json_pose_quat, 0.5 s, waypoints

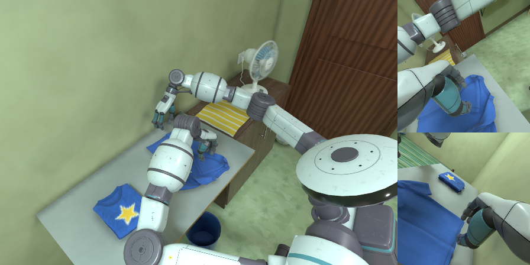R 944 -186 130, 2 11 -99, 9 99 11, 42, tips 21 26 153, 30 89 154, 6 89 155. L 641 -116 135, -1 10 -100, 10 99 10, 42, tips 22 -26 153, 30 -89 155, 6 -89 154. Camera 267 518 970, 40 -61 -69, -84 -54 0
{"right": {"position": [0.944, -0.186, 0.130], "rotation": [0.009, 0.048, 0.997, 0.057], "gripper": 0.042, "thumb": [0.021, 0.026, 0.153], "index": [0.030, 0.089, 0.154], "middle": [0.006, 0.089, 0.155]}, "left": {"position": [0.641, -0.116, 0.135], "rotation": [0.009, -0.049, -0.998, -0.049], "gripper": 0.042, "thumb": [0.022, -0.026, 0.153], "index": [0.030, -0.089, 0.155], "middle": [0.006, -0.089, 0.154]}}

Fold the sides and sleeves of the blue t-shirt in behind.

{"right": {"position": [0.958, -0.068, 0.105], "rotation": [-0.004, 0.046, 0.999, 0.005], "index": [0.030, 0.090, 0.155], "middle": [0.006, 0.090, 0.155]}, "left": {"position": [0.680, 0.047, 0.108], "rotation": [-0.002, -0.052, -0.999, -0.003]}}
